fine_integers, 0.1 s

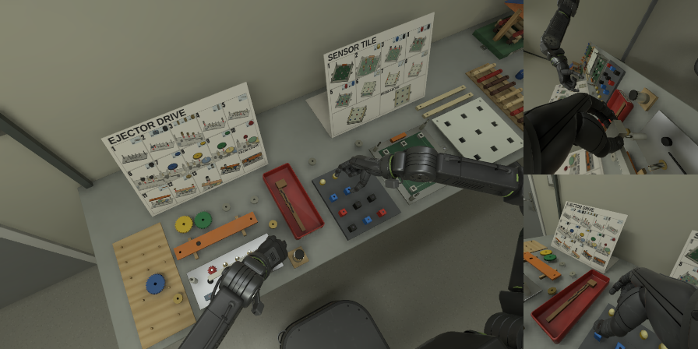R 537 -140 161, -10 49 -86, 98 20 0, 31, tips 13 10 105, 12 70 105, 5 37 62, -8 34 55, -18 33 50. L 461 136 138, 37 1 -93, -3 100 0, 20, tips 13 -23 104, 20 -55 105, 5 -55 105, -9 -36 47, -18 -35 43. Base. Camera 345 216 940, 37 -18 -91, -44 -90 0
53725,-13973,16148,-17070,-20905,-4649,3122,1257,951,10452,1233,6971,10543,507,3696,6248,-833,3356,5547,-1805,3289,5018,46148,13586,13808,-413,27625,91,2008,1293,-2265,10394,2018,-5534,10502,528,-5532,10460,-874,-3554,4685,-1819,-3481,4320,0,0,0

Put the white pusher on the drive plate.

53667,-13917,16197,-17073,-20915,-4653,3189,1248,950,10455,1238,6946,10545,509,3700,6182,-835,3359,5539,-1784,3291,5029,46168,13389,13302,-353,27626,81,555,1392,-3856,9880,1906,-4705,10280,458,-4764,10181,-844,-3530,4681,-1774,-3442,4357,0,0,0
